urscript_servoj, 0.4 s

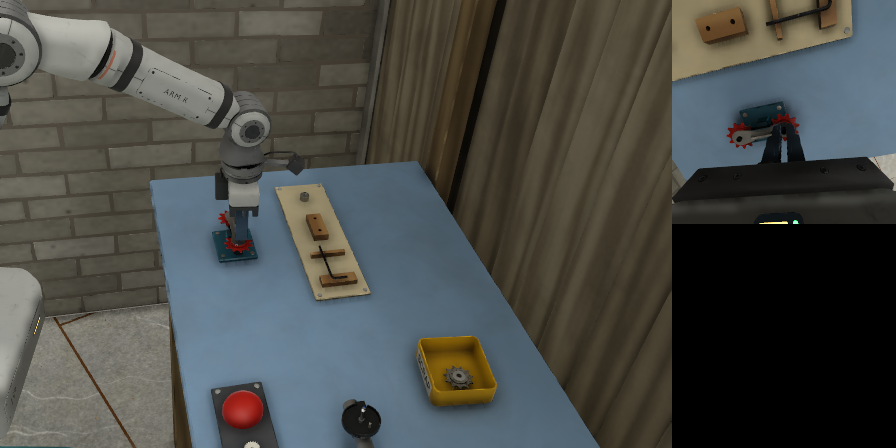R joints -21 18 104 0 57 -164, 522 177 68, 1 1 -100, 8 -100 -1, 7. Torso joints 358. Camera 529 -864 910, 12 78 -61, 99 -6 11
servoj([-0.3617, 0.3144, 1.8216, 0.0076, 0.9952, -2.8686])
rq_move(238)
set_torso([0.358])

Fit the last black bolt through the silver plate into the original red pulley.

servoj([-0.3625, 0.3115, 1.8319, 0.0052, 0.9905, -2.8662])
rq_move(255)
